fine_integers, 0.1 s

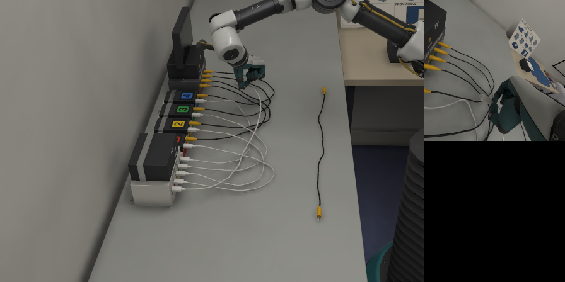R 419 -555 944, -2 5 -100, -91 -42 0, 0, tips 18 38 106, 19 52 108, 7 44 71, -10 41 63, -22 40 57. Base. Camera 1188 580 1815, -38 -69 -62, -84 54 -8
41860,-55500,94382,-26229,16754,688,0,1767,3759,10598,1922,5238,10776,668,4380,7060,-993,4114,6294,-2164,3997,5715,0,0,0

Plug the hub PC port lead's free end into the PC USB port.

42465,-56206,94567,-27003,15567,806,49,1829,4138,10398,1986,4867,10581,665,4385,7078,-996,4118,6295,-2138,3996,5726,23,4,-2
